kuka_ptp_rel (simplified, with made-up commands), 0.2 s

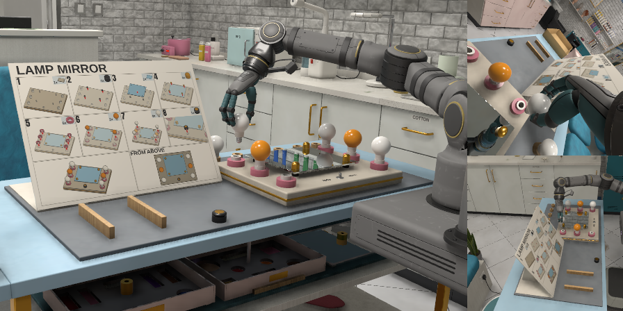R joints 24 75 90 57 -46 79 -62, 556 178 985, 0 -1 -100, -9 100 -1, 37, tips 13 15 104, 20 64 106, 5 63 105. Torso joints 538. Base. Camera -549 951 1234, 80 -55 -24, -56 -83 4

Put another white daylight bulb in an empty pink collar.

PTP_REL {A1 -1.13, A2 1.14, A3 -0.63, A4 -0.53, A5 0.26, A6 0.79, A7 -2.86}
GRIP(22.1)
